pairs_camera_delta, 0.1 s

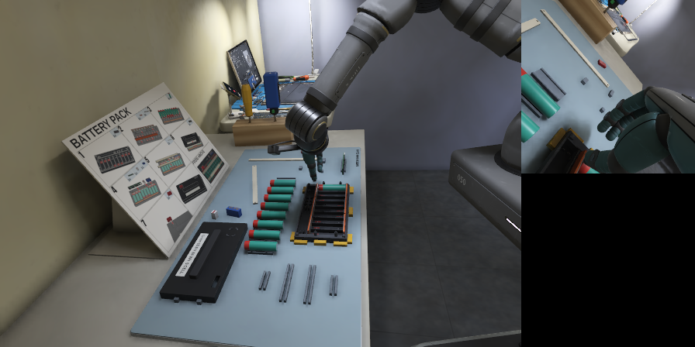R 130 -3 913, 18 82 54, 20 -57 80, 23, tips 13 21 105, 18 56 105, 3 58 106. Base. Camera 481, -12 -89 -45

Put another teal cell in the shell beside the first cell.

position x=-54 y=-5 z=+22 rotation rx=-3.5 ry=-0.5 rz=+1.9 grip=+1 thumb thumb_x=+0 thumb_y=-1 thumb_z=+0 index index_x=+0 index_y=+0 index_z=+0 middle middle_x=+0 middle_y=+0 middle_z=+0 | base forward=+0 left=+0 turn_left=+0.0
